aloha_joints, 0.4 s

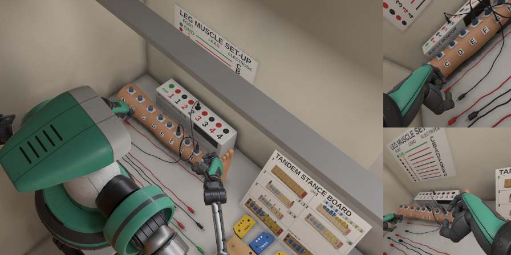R joints 6 66 -32 132 49 -26 74, 380 -76 1088, 0 82 -57, 100 0 0, 12, tips 18 28 106, 17 66 108, 6 43 74, -10 40 66, -22 39 59. L joints -32 48 9 119 39 -47 12, 357 345 918, 1 -1 -100, -99 12 -2, 11, tips 17 -28 106, 17 -66 107, 6 -43 75, -10 -40 66, -22 -39 60. Torso joints 417. Base. Camera -256 -584 2420, 44 38 -81, 71 -70 6
[-0.552, 0.837, 0.159, 2.076, 0.672, -0.822, 0.208, 0.12, 0.017, -0.028, 0.106, 0.017, -0.066, 0.107, 0.006, -0.043, 0.075, -0.010, -0.040, 0.066, -0.022, -0.039, 0.060, 0.104, 1.158, -0.556, 2.308, 0.861, -0.455, 1.299, 0.12, 0.018, 0.028, 0.106, 0.017, 0.066, 0.108, 0.006, 0.043, 0.074, -0.010, 0.040, 0.066, -0.022, 0.039, 0.059, 0.417, 0.000, 0.000, 0.000]

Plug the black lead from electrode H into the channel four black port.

[-0.499, 0.692, 0.061, 1.917, 0.470, -0.744, 0.266, 0.12, 0.017, -0.028, 0.106, 0.017, -0.066, 0.107, 0.006, -0.043, 0.075, -0.010, -0.040, 0.066, -0.022, -0.039, 0.060, 0.103, 1.157, -0.556, 2.309, 0.860, -0.455, 1.300, 0.13, 0.018, 0.028, 0.106, 0.018, 0.067, 0.107, 0.006, 0.044, 0.074, -0.010, 0.040, 0.066, -0.021, 0.040, 0.059, 0.417, 0.000, 0.000, 0.000]
